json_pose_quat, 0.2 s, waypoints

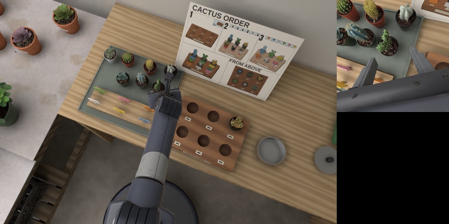R 600 41 130, 52 21 -83, 38 -92 1, 66. Base. Camera 279 -49 1048, 26 6 -96, 21 -98 0
{"arm": {"position": [0.600, 0.041, 0.130], "rotation": [0.053, -0.938, -0.187, -0.288], "gripper": 0.066}, "base": [0.000, 0.000, 0.000]}

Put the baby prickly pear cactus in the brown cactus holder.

{"arm": {"position": [0.617, 0.057, 0.108], "rotation": [0.059, -0.934, -0.207, -0.287]}}
